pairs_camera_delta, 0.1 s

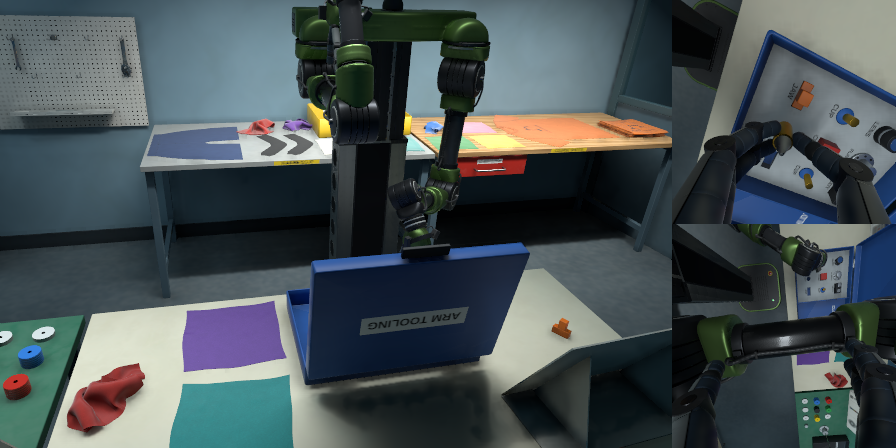R 0 -406 1265, -3 90 44, 21 44 -87, 126, tips 0 -75 146, 12 74 147, -12 74 147. L 217 147 1423, -4 89 45, 54 40 -74, 12, tips 0 16 145, 12 -12 146, -12 -14 147. Base. Camera 864, 3 -90 -44

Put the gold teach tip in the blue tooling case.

R: position x=+0 y=+0 z=+0 | L: position x=-24 y=+30 z=-7 rotation rx=-0.2 ry=+1.2 rz=+1.2 grip=-12 thumb thumb_x=+0 thumb_y=-11 thumb_z=-4 index index_x=+0 index_y=+8 index_z=-4 middle middle_x=+0 middle_y=+10 middle_z=-4 | base forward=+0 left=+0 turn_left=+0.0
